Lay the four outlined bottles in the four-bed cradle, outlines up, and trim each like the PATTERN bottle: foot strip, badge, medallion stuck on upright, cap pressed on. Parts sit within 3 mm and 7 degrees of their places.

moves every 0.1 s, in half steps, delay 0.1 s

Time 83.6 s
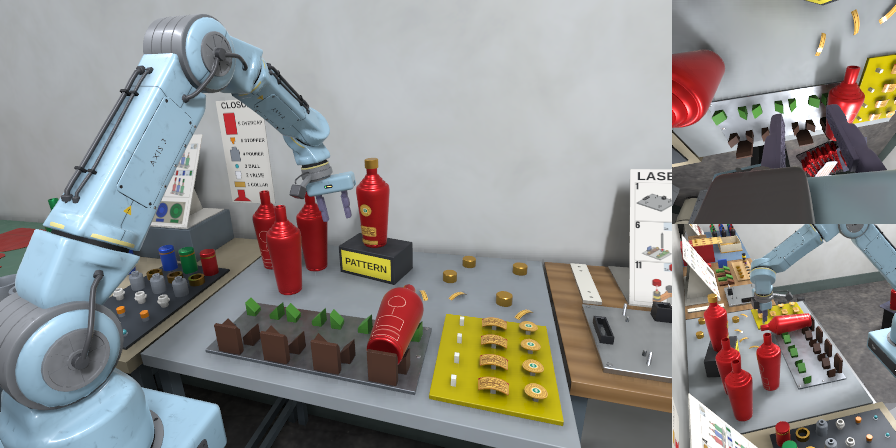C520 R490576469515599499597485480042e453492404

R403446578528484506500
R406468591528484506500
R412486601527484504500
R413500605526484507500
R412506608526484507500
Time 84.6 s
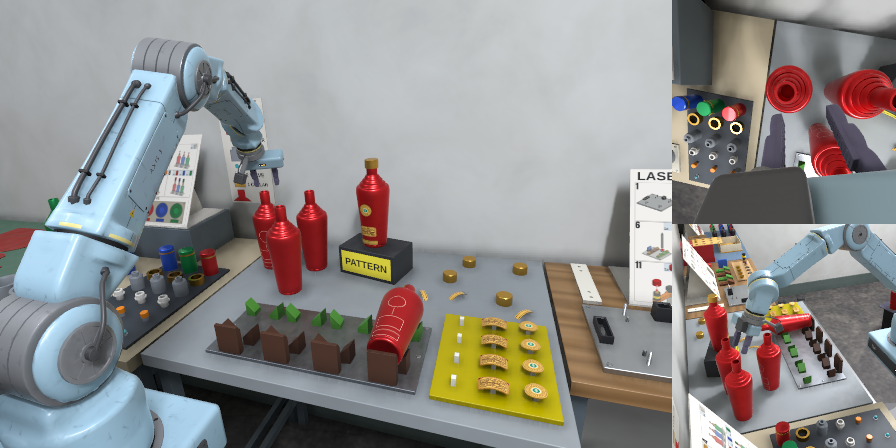C520 R443568519498589545600500504042e440499417

R495522510
hold
hold
hold
R498520508
R496540519
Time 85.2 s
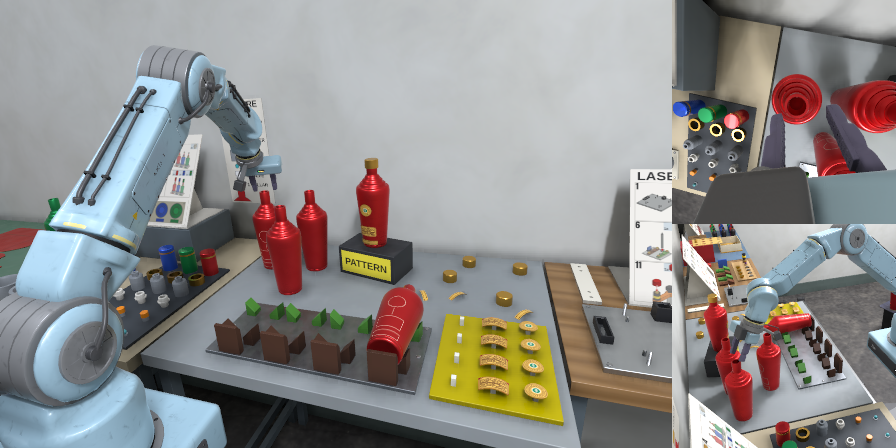C520 R442571520498588547600500505042e440501419

R495548522
R497538518500500500493
R502522511
R506508506500500500460
R506500501500500500465
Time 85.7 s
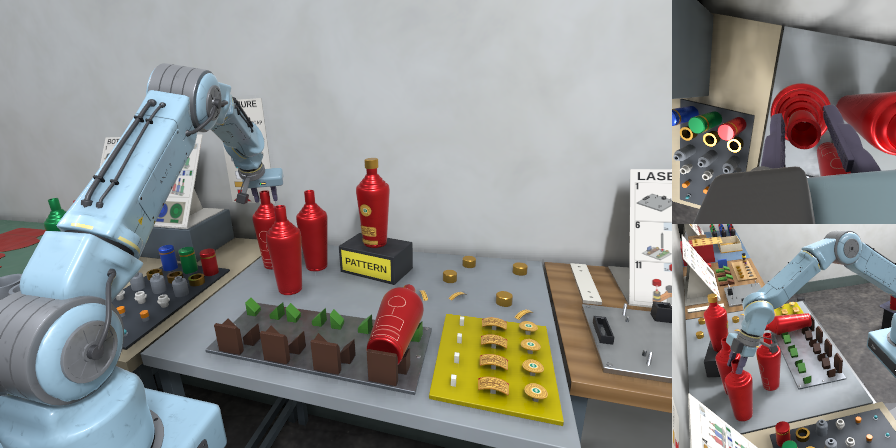C520 R441581525497588547600500505032e441506424

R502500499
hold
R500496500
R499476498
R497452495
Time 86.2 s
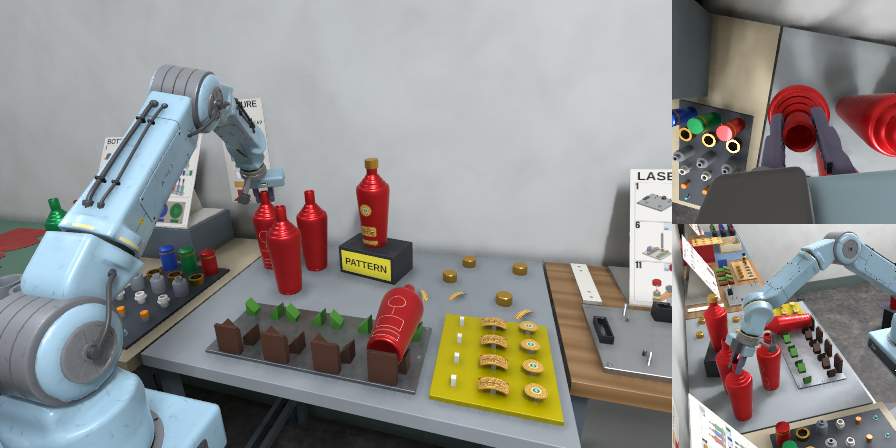C520 R442580525497589546600501505027e441506424

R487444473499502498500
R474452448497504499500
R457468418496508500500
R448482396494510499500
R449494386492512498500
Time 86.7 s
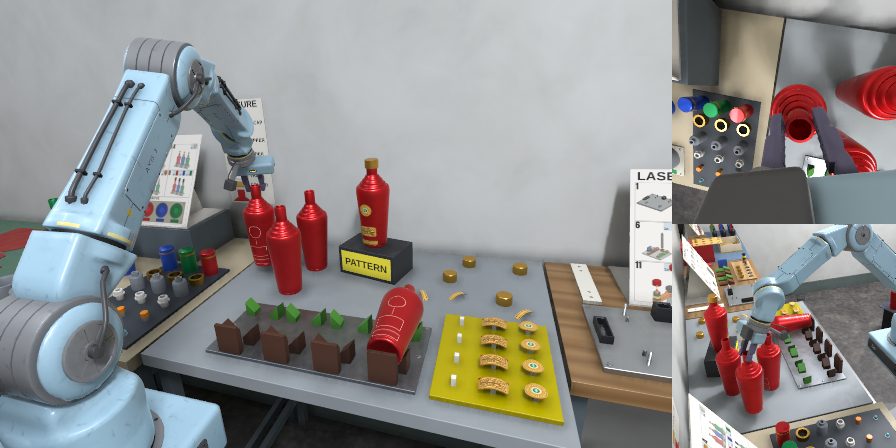C520 R436569514499589545600501501029e436494415

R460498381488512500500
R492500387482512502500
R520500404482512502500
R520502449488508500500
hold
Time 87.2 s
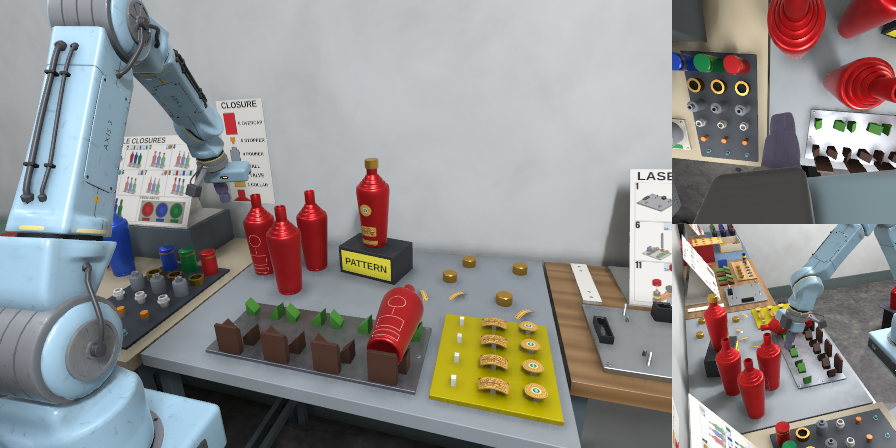C520 R431568484503594535599500490000e428479396

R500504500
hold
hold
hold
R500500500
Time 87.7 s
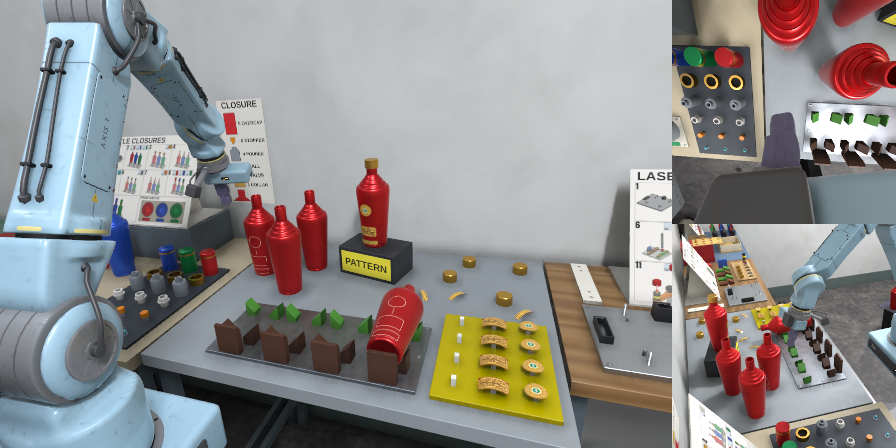C520 R431568482504594533599500489000e428479395

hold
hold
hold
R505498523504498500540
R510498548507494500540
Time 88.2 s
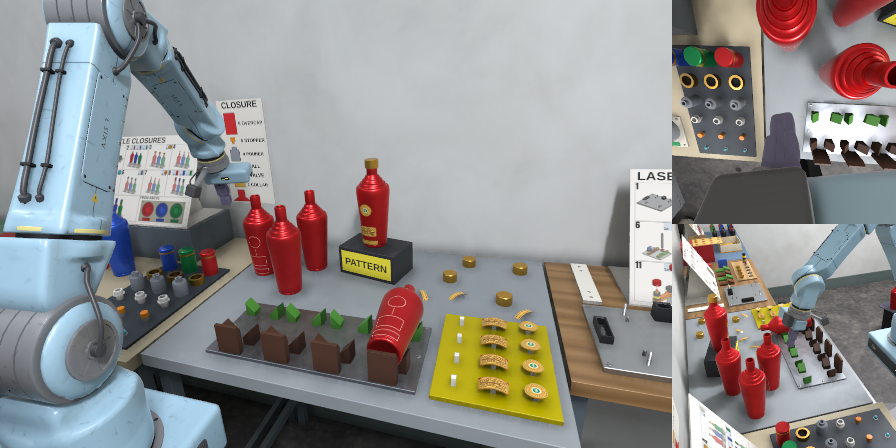C520 R431568483504594533599500489000e429480396

R514498574512490500540
R519496592515488498537
R519496592514488500500
R515498583513488501500
R511510555510492501500
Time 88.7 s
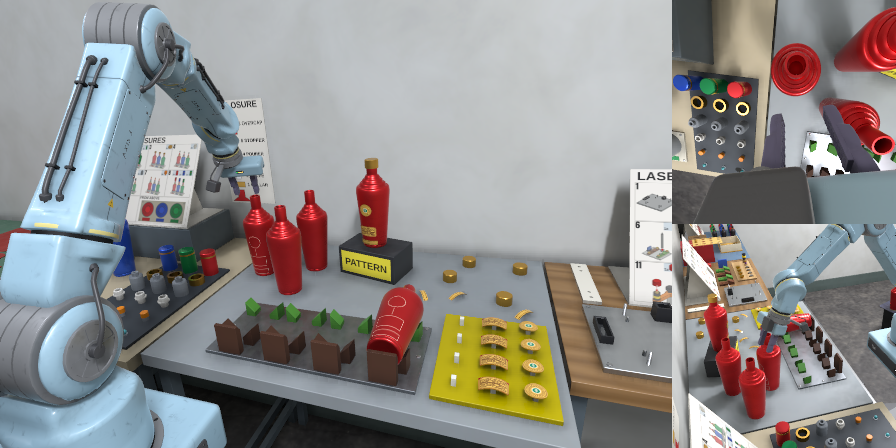C520 R435567503501590543600500498043e433487406

R504524526
R501518509
R499506503502500499500
R500500500
hold
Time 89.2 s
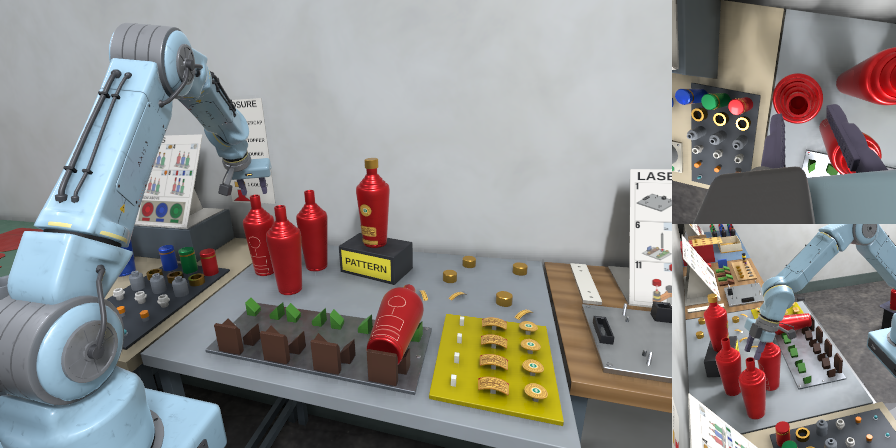C520 R437571510499588547600500502043e436492412

R501502502
R499520510
R498538520
R498546523
R498540520500500500493
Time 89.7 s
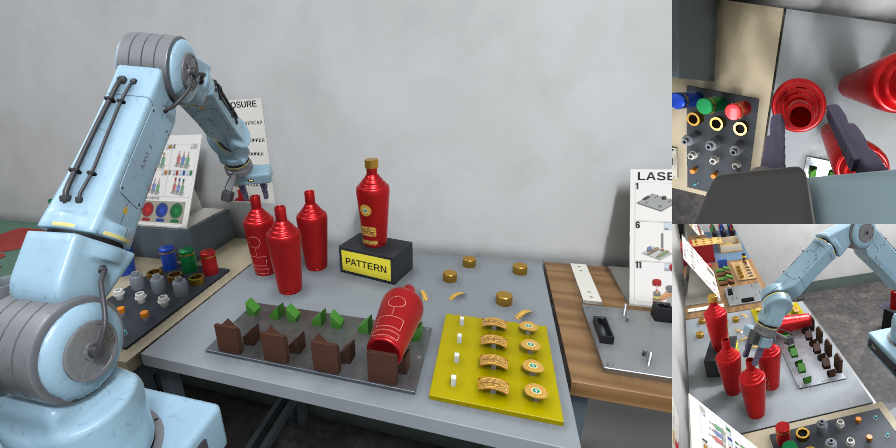C520 R437576513499588547600500502043e436495415

R503522512
R507508503500500500460
R506498498500500500464
hold
R500500500
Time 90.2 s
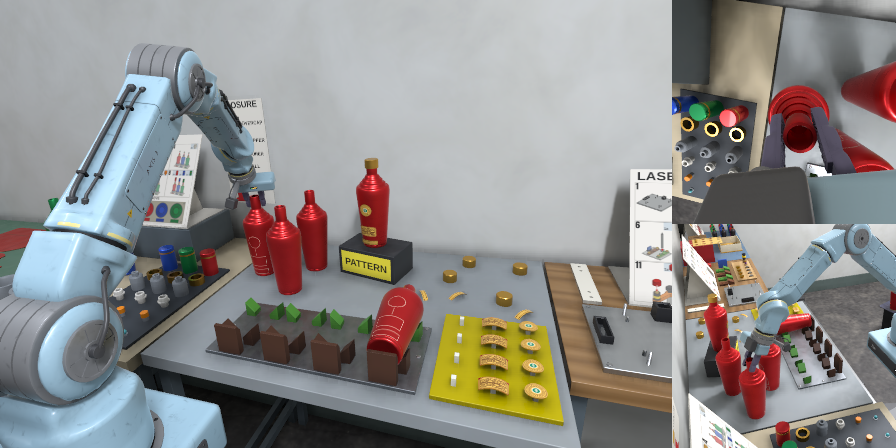C520 R437580515499589546600500502027e437498418

R499496498
R499476498
R498452494500502500500
R497434473497506499500
R493432448490510499500
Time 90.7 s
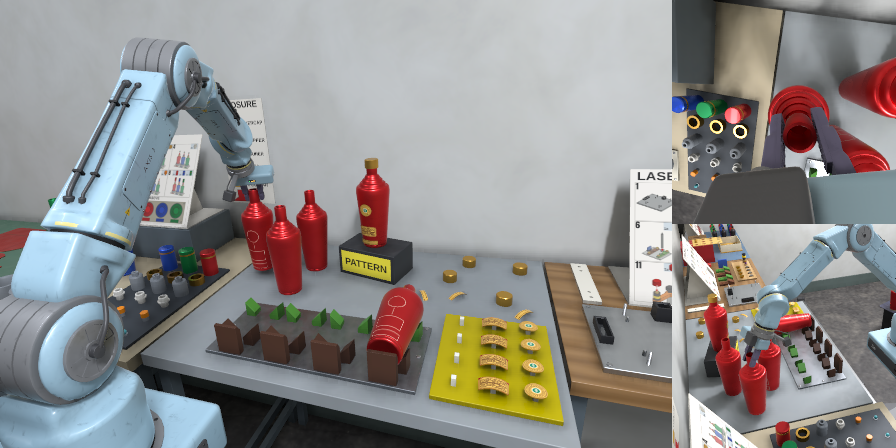C520 R437572513500589545600500500027e435494414

R486432419484514501500
R487442397479518501500
R505454388475520502500
R529466389473520503500
R562484399473516506500
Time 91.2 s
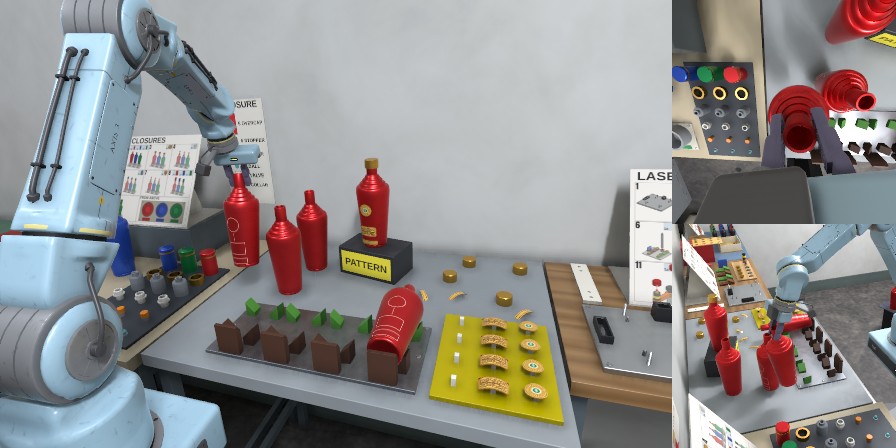C520 R436559489504596528599500485027e430482400

R586502412473512506500
R605516426473510506500
R609520433475508506500
R613522435475508506500
R611524436475508506500
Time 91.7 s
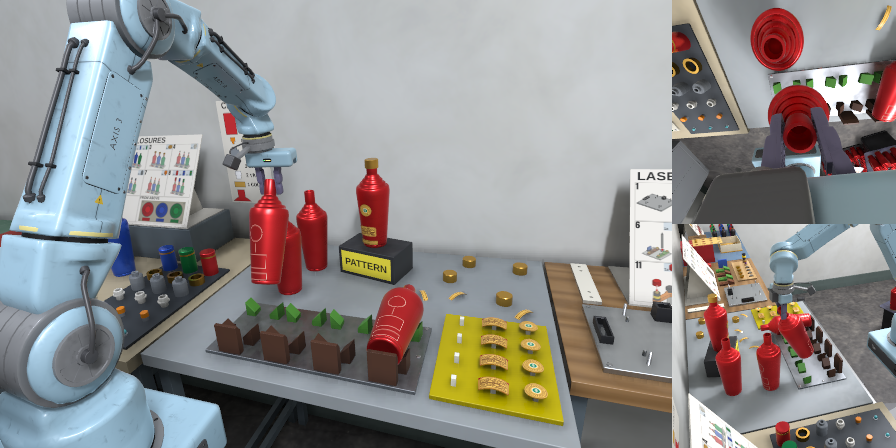C520 R462561467500600504597501475027e437480393

R610524437475508506500
R611522436475508506500
R608522439477508508500
R599520444478508507500
R580524454482506505500
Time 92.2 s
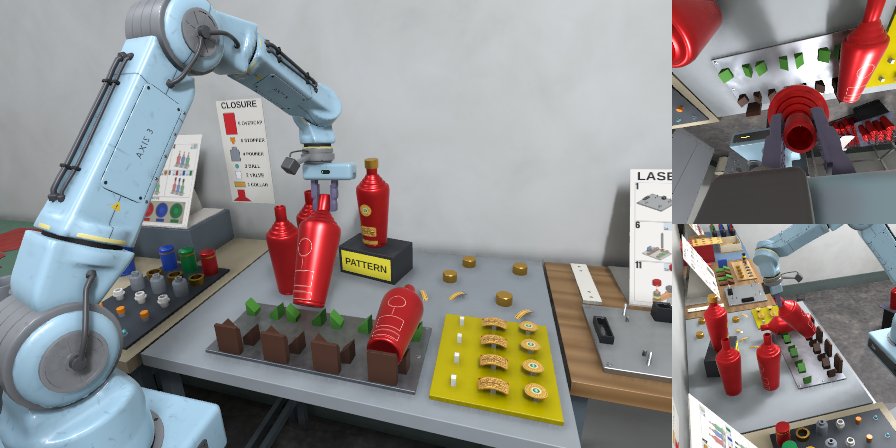C520 R491568451494598482595500468027e452486396

R553528468486504504500
R527530483
R510530494
R500518500
hold
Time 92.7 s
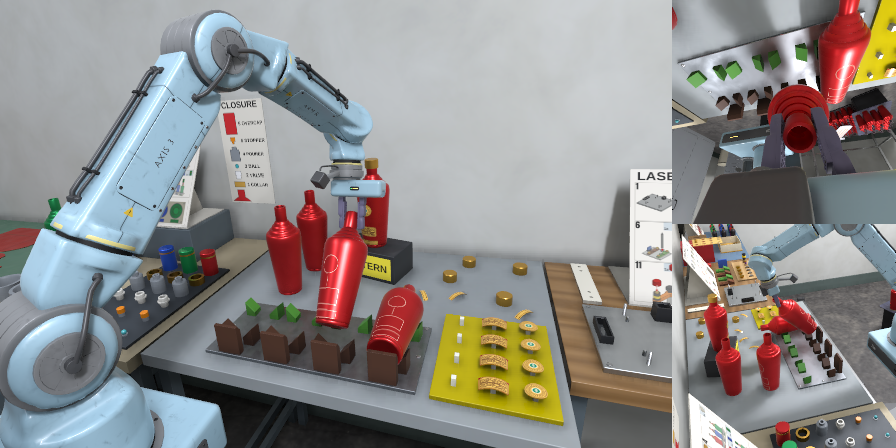C520 R502576445491597476594500465027e460492399

R499498498
R499498498497500502500
hold
R500498500496500500500
hold
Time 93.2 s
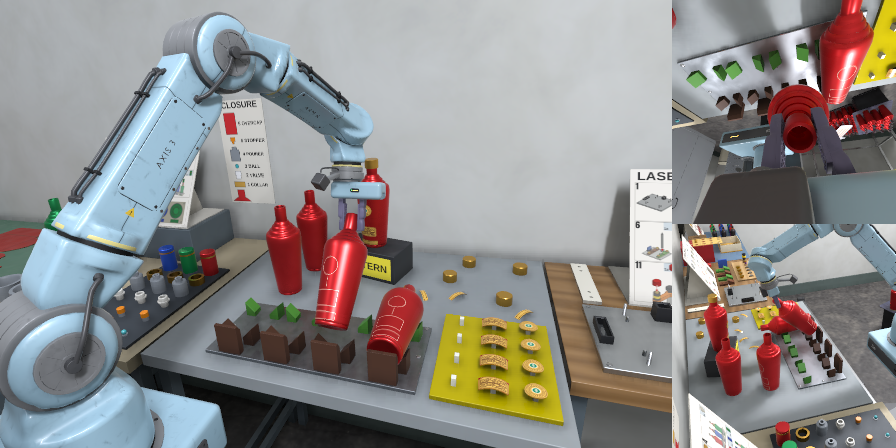C520 R502577445490596475594500465027e461493400

hold
R498516497
R498536497e514510503
R502546506e519520512
R505544516494500502500e518530524
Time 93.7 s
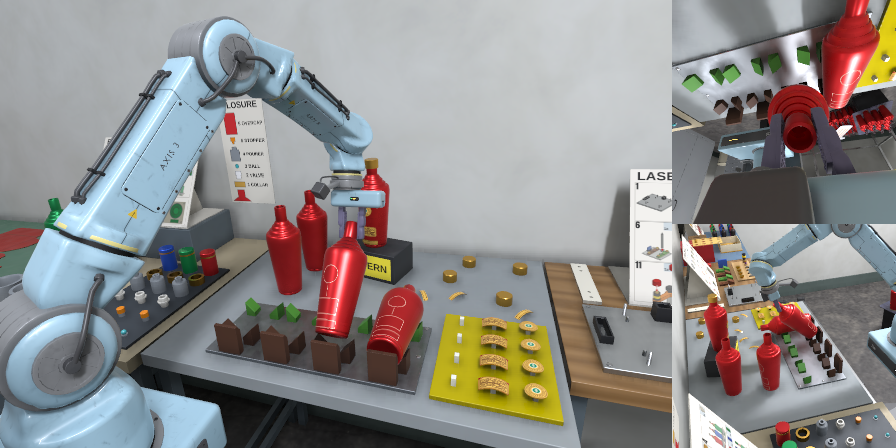C520 R502583445490596475594500465027e463495401

R506546525e516538533
R510554527498500501500e518542531
R510558522501500502500e517540527
R508560521501500502500
R506558517
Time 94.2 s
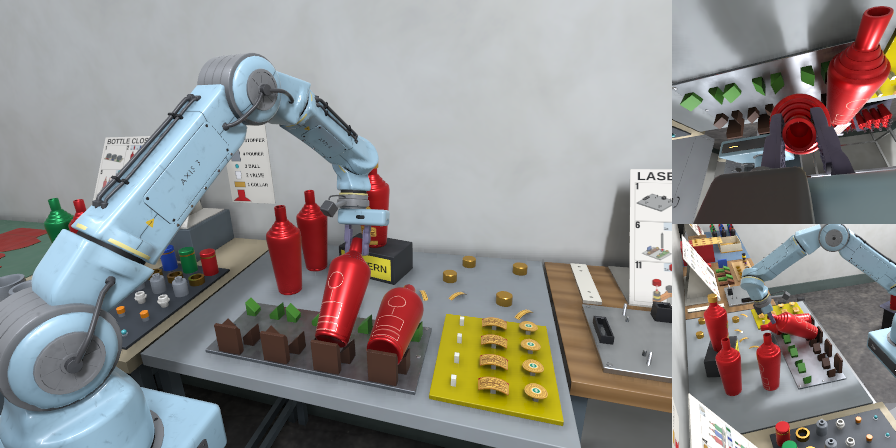C520 R504595451489595469594500466027e467505409

R505558516502500499500
R504556514502500499500
R505558511500500500500
R505558508
R502556506502500499500
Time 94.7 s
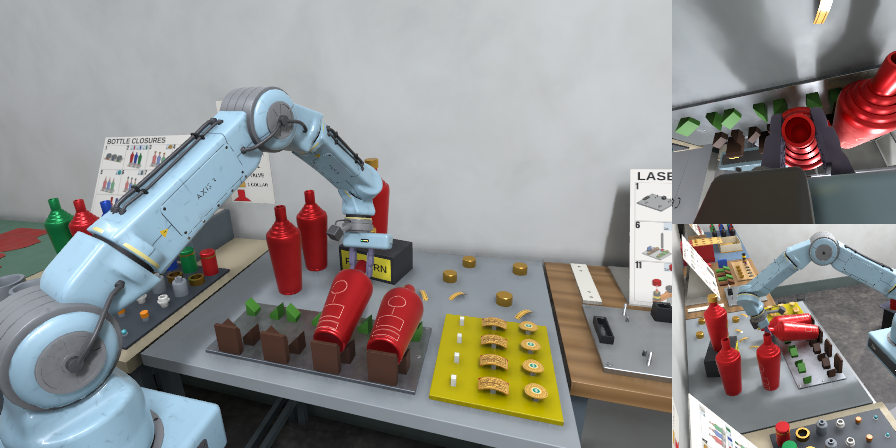C520 R505610455488593466594500466027e471516416

R500546500502500499500
R500536496504500502500
R497518495507502515500
R496504498513502527500
R496498500516502533500
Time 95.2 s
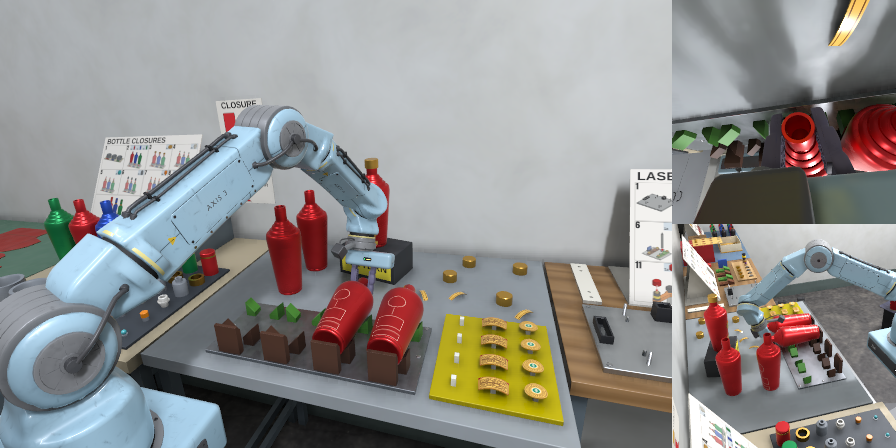C520 R505619455480593468594508466027e475524418

R497496502515502528500
R499496503511500517500
hold
hold
hold
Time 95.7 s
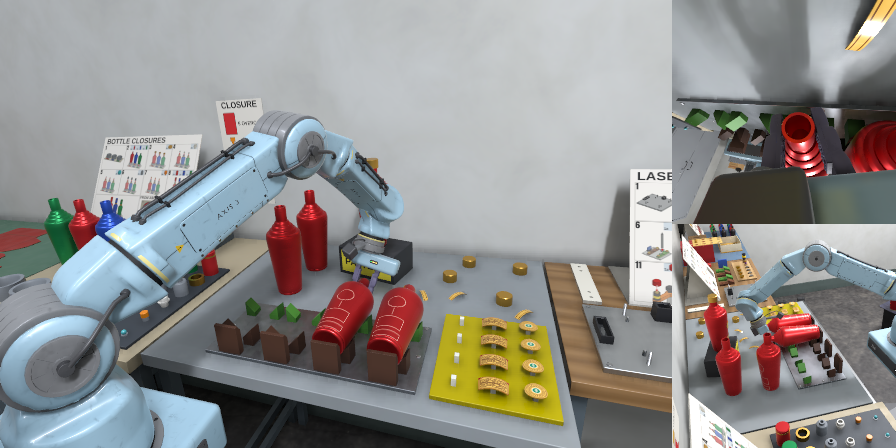C520 R504618455464590475591526467027e483526413

R498502501503500498512
hold
hold
hold
R500498500
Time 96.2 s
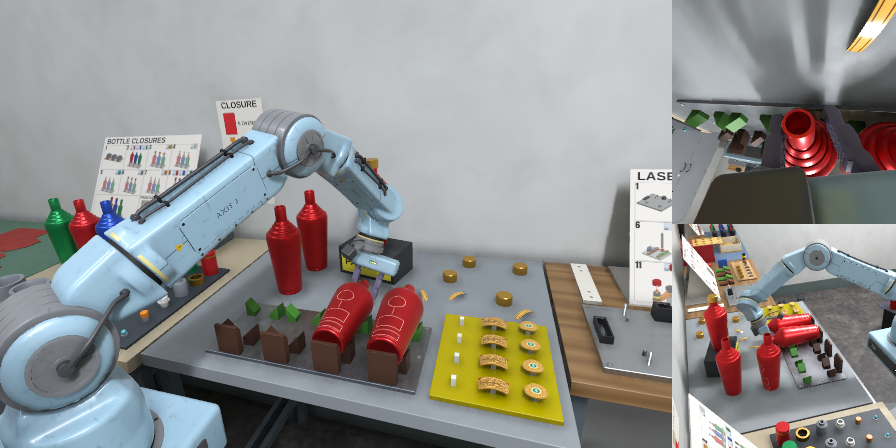C520 R504619455465591476591526467039e482526413

R497494502
R499482506
R508466509
R510444501502488499503
R501422483503468498500
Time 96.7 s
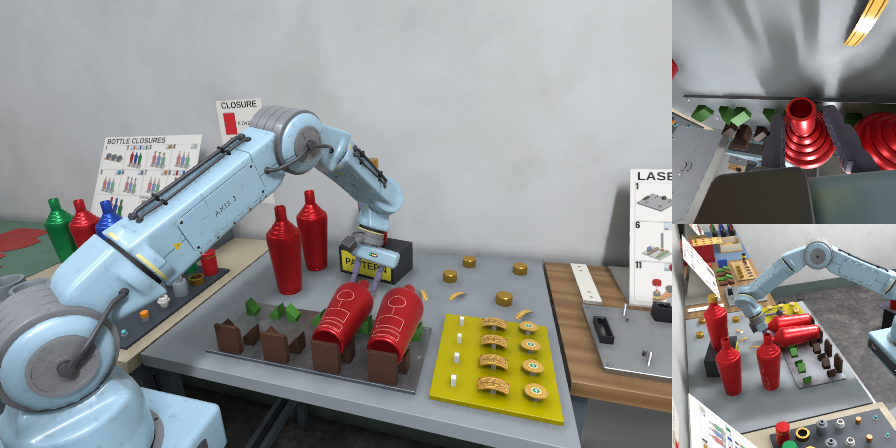C520 R505611456466591476592526470042e481522412

R487404465504450495500
R481396455507440493500
R478394450508434495500
R478394450508434495500
R474400459510434496500
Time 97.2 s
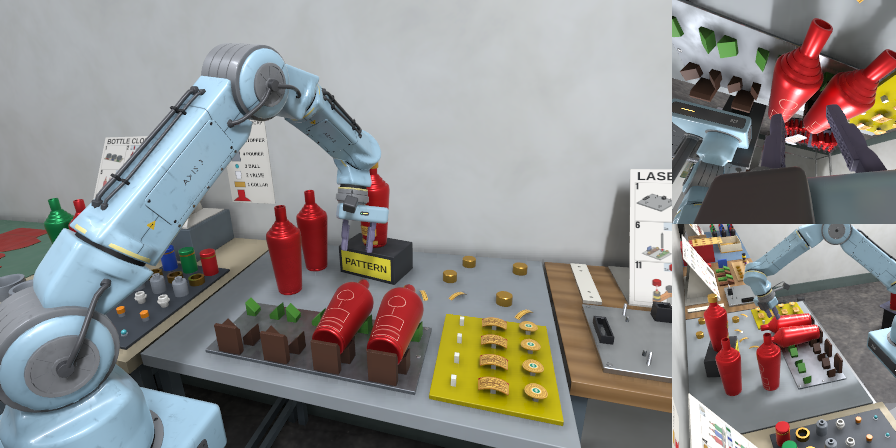C520 R500583444488594469594521526042e468497399

R467408471509432499500
R461424491509434499500
R451444517510434501500
R439464541510434501500
R430484566509434504500
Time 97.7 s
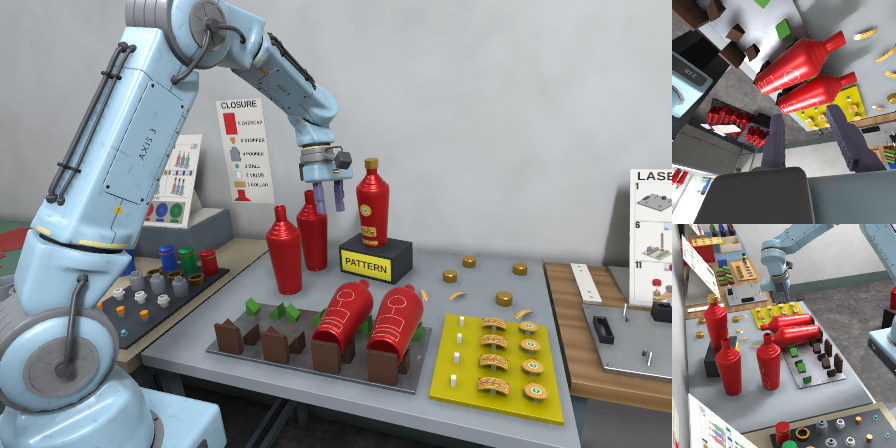C520 R488565445506597477560515579042e455483388

R422496583510434505500
R419504589509434506500
R418504590509434506500e498520537
R418504590507434507500
R418506590506434510500
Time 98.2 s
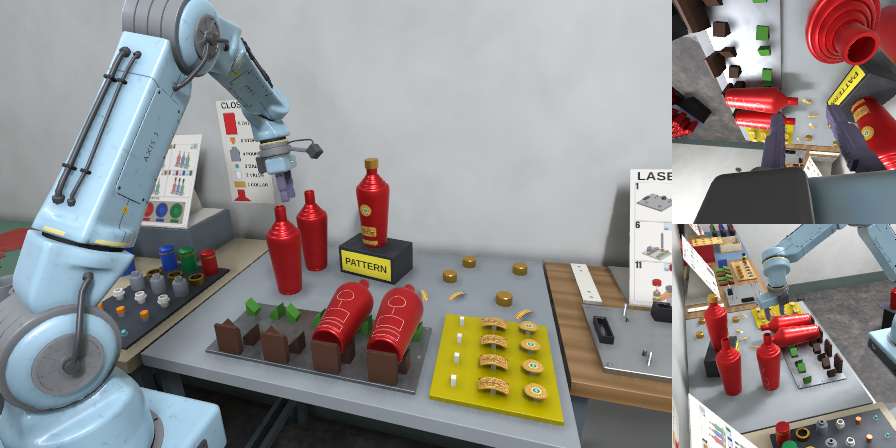C520 R468565466511599490506509599042e452485394

R414506592506434510500
R418504590505436511500
R417504589503436512500
R421506584502438511500
R429504574501444509500
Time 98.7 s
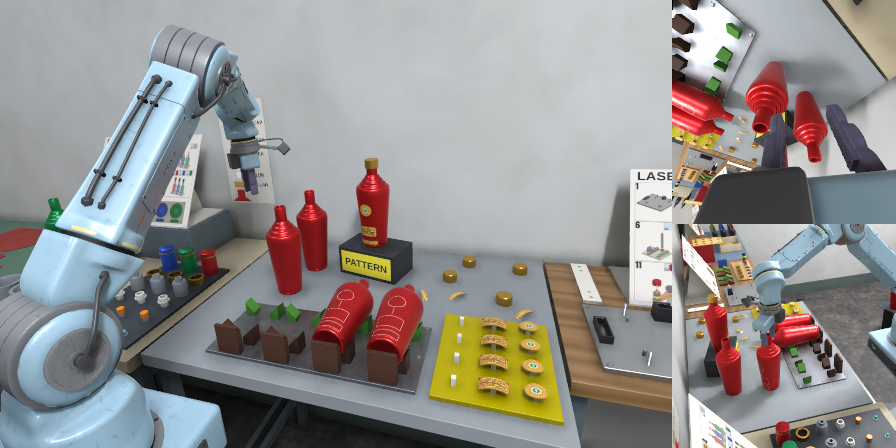C520 R444566491504600499445503584042e450495410

R447510555502458506500
R471524533500476504500
R488524515
R496512505500498500500
hold
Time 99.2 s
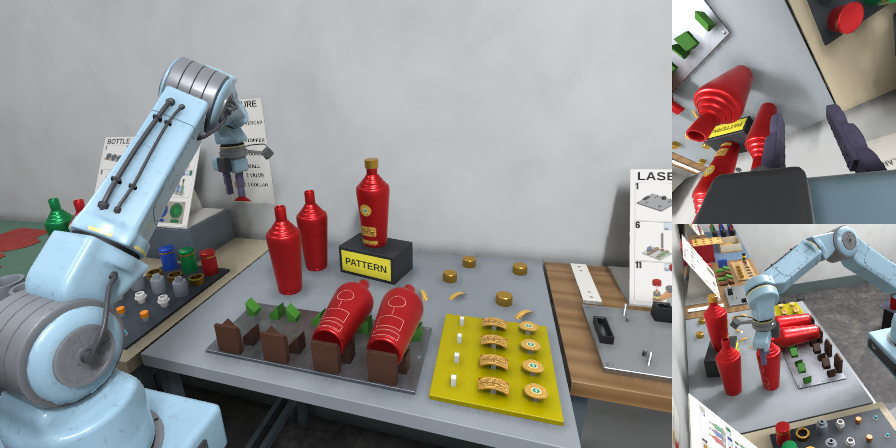C520 R434570502500600500425500566042e446506422

hold
hold
B500496500
B500486500
B499472500
B498458500
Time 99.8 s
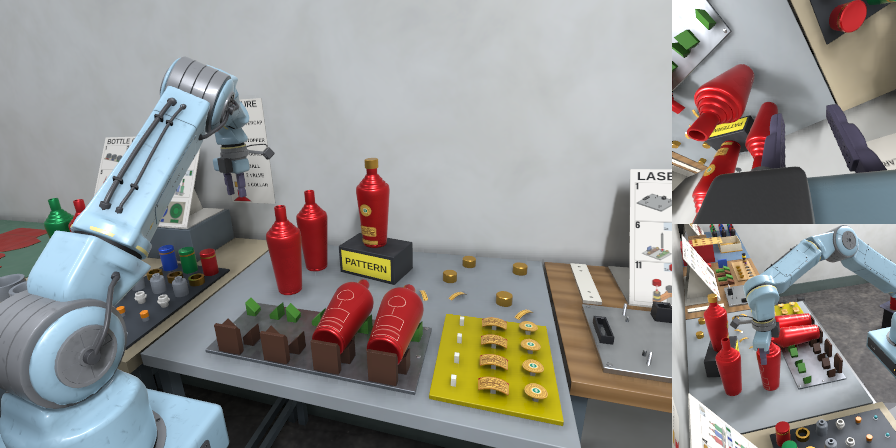C520 R438570500500600500425501566042e451506420

B498449500
B499446500
B499447500
B498453500
B498463500
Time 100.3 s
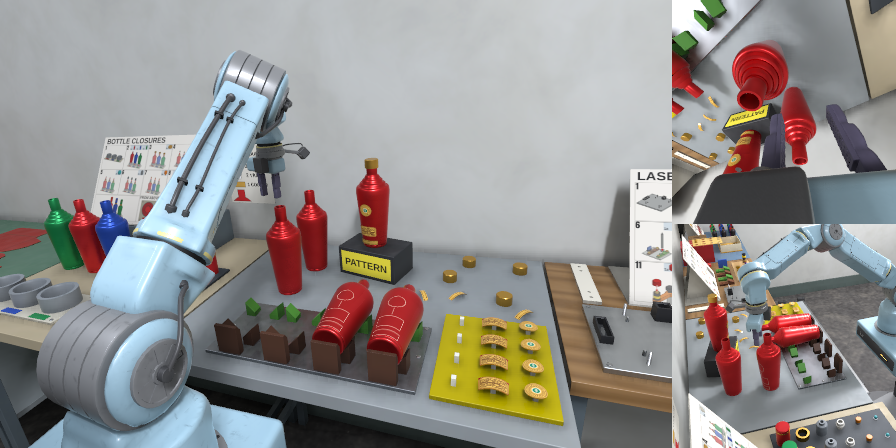C520 R462570492500600500425500566042e473506412

B499477500
hold
hold
hold
hold
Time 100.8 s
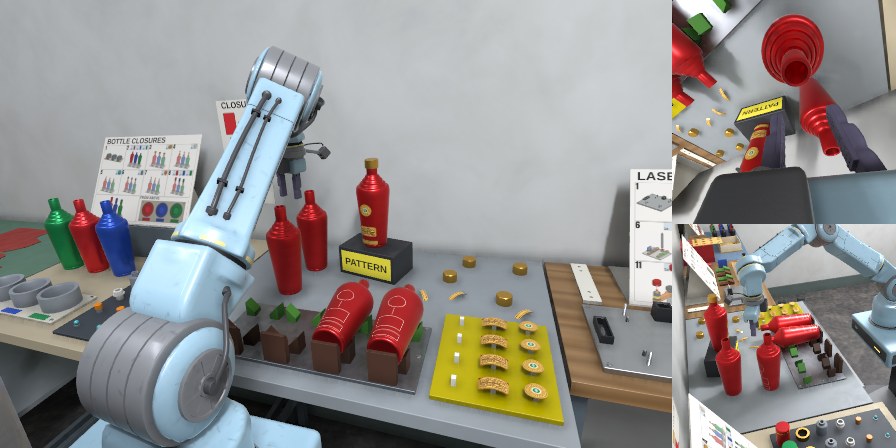C520 R471570488500600500425500566042e483506408

hold
hold
R484506482489500509500
R469514463480500517500
R470526464482500516500
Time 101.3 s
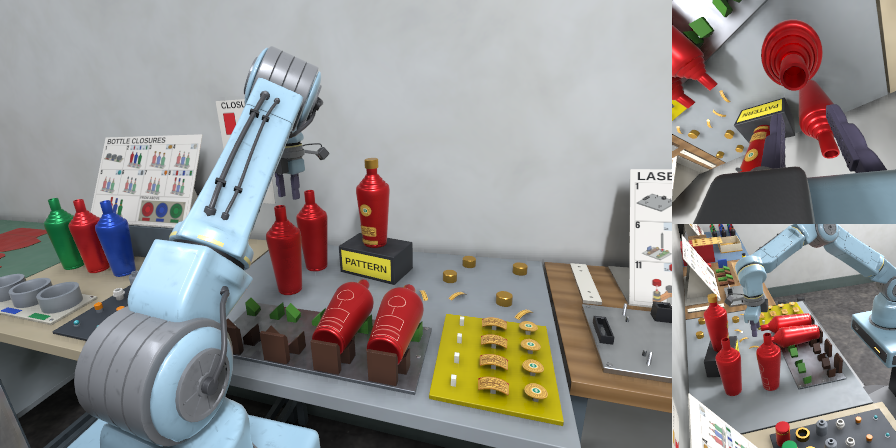C520 R470570486498600497425500566042e483506408

R479538475489500512500
R486542485494500506500
R493538493498500501493
R494522499
R495508503500500500462
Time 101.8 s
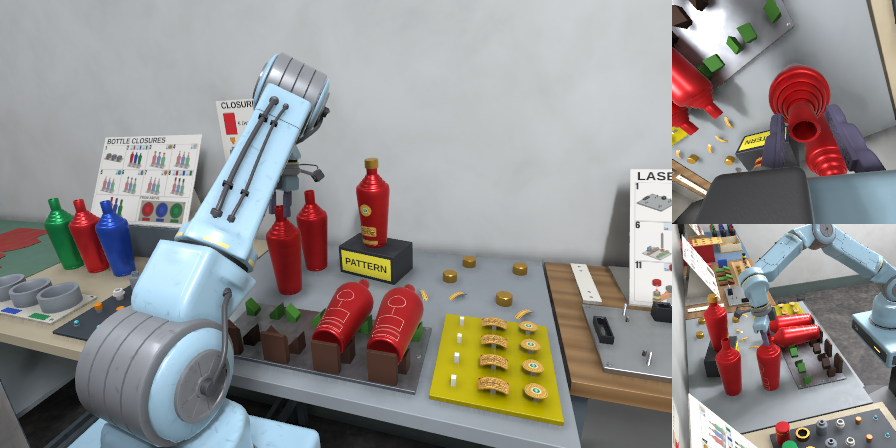C520 R465580480489599487425500566035e486509409

hold
R498500501
hold
R500496500
R500476500
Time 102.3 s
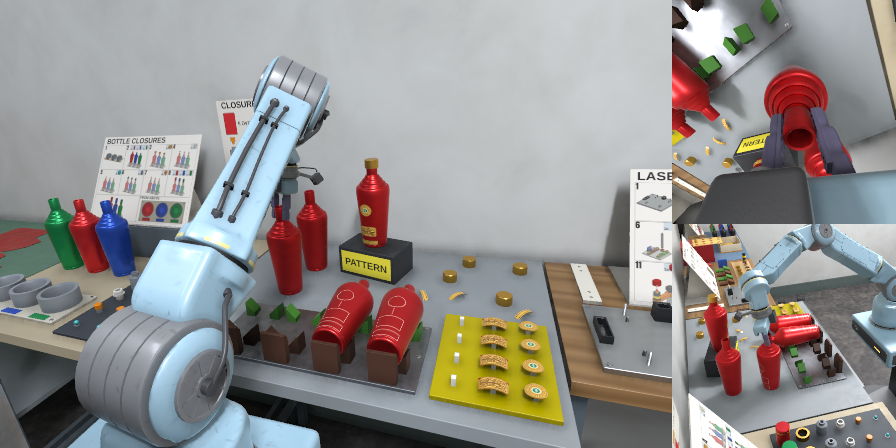C520 R464581480489598487425500566027e486509410

R498450494500504500500
R490432466503518501500
R483426435503534498500
R475428405502550496500
R470438389502560496500
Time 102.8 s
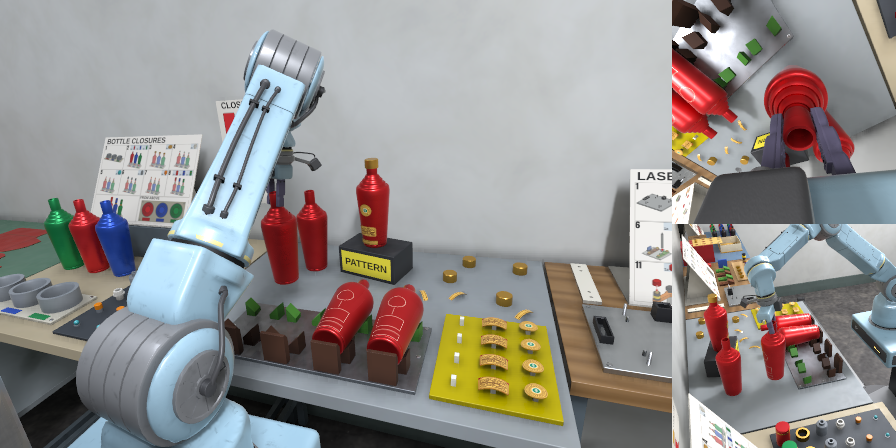C520 R462568473488599489434500575027e485498400

R473448394502562496500
R479454407503562493500
R489468431501564490500
R498480452501564487500
R507494474499562484500
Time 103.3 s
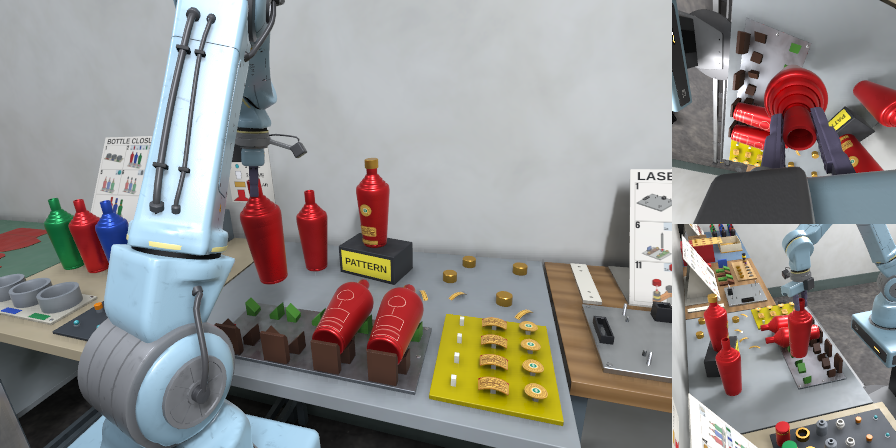C520 R456555446491600499494500600027e472475369

R513502487498562482500
R518508498496562483500
R519510504495562484500
R523514509492562484500
R523514509489562483500
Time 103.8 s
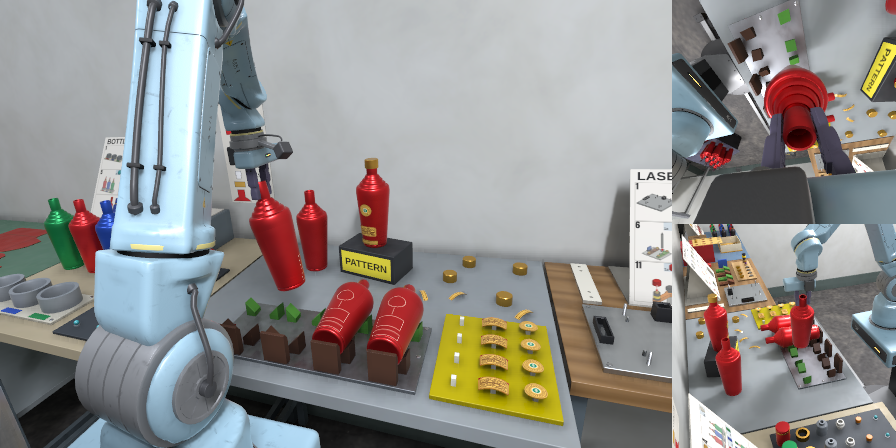C520 R460557444505600496552501586027e468475372

R523512509488562484500
R523512509487562487500
R523514509485562488500
R523514509484562489500
R523514509483560492500
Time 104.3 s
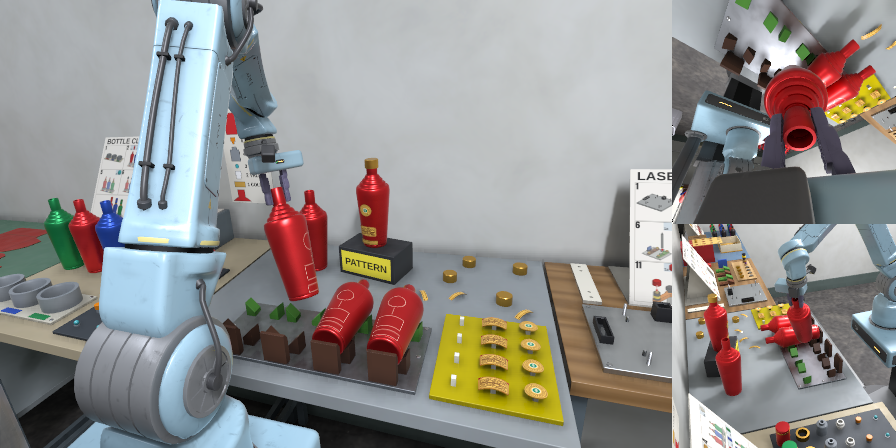C520 R466561446510597479589501547027e468480381

R523514509482560495500
R524514511482562497500
R524514511481560500500
R523518509481556500500
R520524509484548501500e529532531
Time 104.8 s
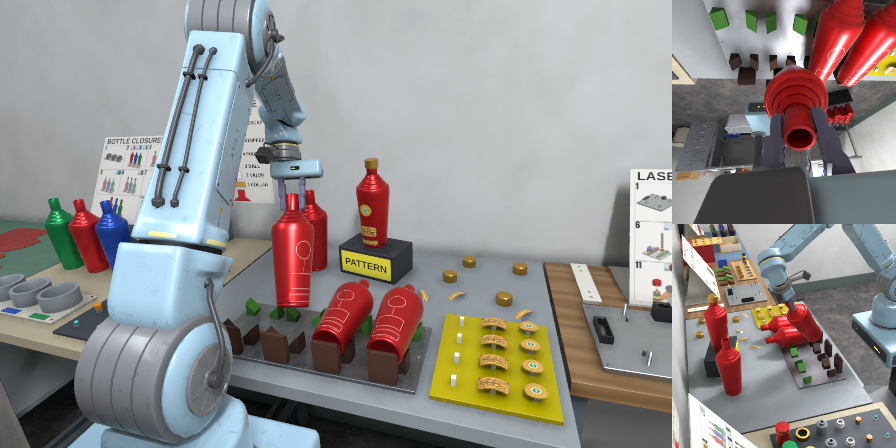C520 R472565449495592461599501489027e472488393

R513532506489530502500
R506534501496512500500
R499520498
hold
hold
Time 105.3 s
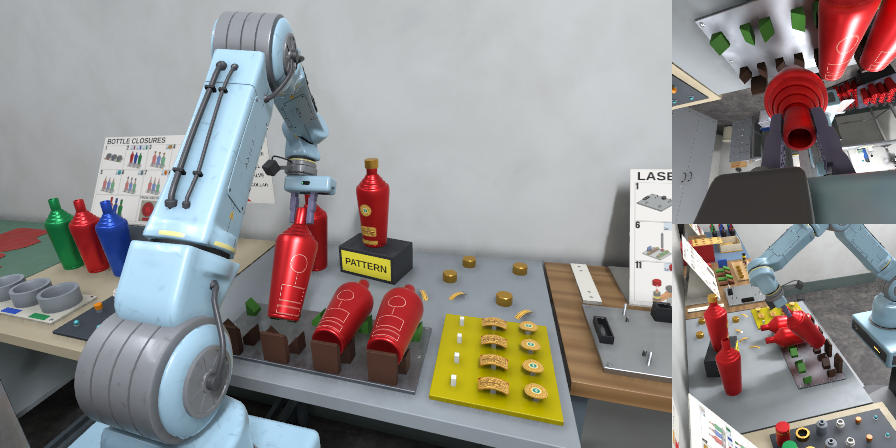C520 R475573450484589457594500465027e477493398

R500496500497500502500
hold
R500498500
hold
hold
hold
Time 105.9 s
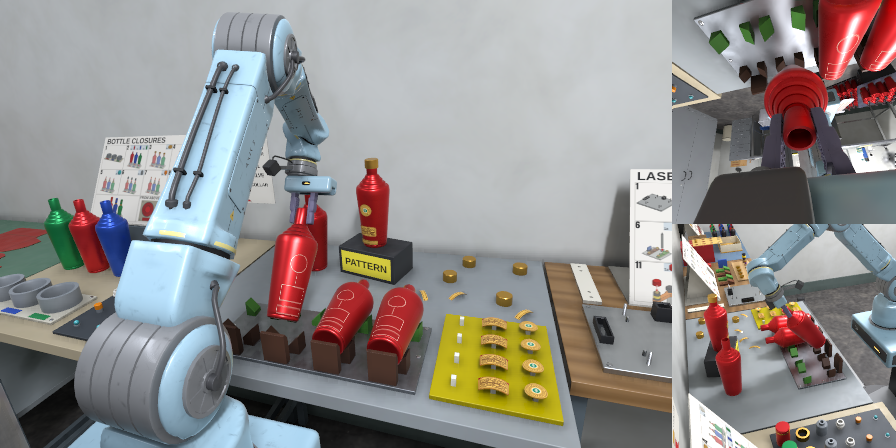C520 R475573450483589457594500465027e477493398

R497498499
hold
R499498498496500500500
hold
R500498500
R500508500
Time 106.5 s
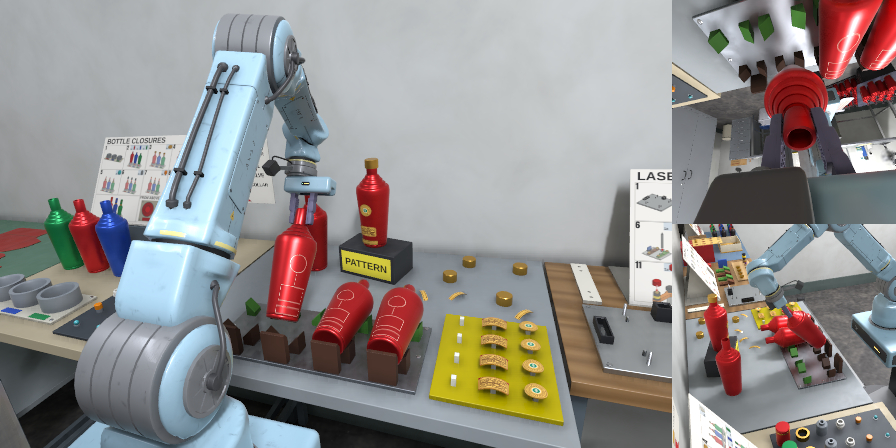C520 R475573450483588456594500465027e477494399

R501526497
R502540499
R505544508500498500500
R509544518502498499500
R512544526502500496500
